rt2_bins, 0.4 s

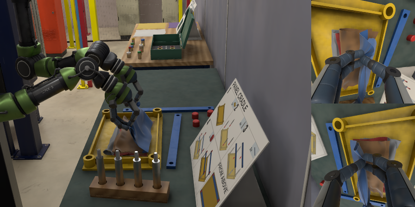R 492 -74 120, 23 0 -97, -97 -1 -23, 0, tips 0 -4 141, 12 8 144, -12 6 144. L 489 106 120, 23 1 -97, 97 2 23, 0, tips 0 2 140, 12 -6 145, -12 -6 145. Base. Camera 671 -1145 668, -7 91 -40, 100 6 -4

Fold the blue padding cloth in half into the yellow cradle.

0 110 128 111 128 116 128 254 128 128 128 128 128 128 128 128 128 109 128 111 129 115 128 255 128 128 128 128 128 128 128 128 128 128 128 128
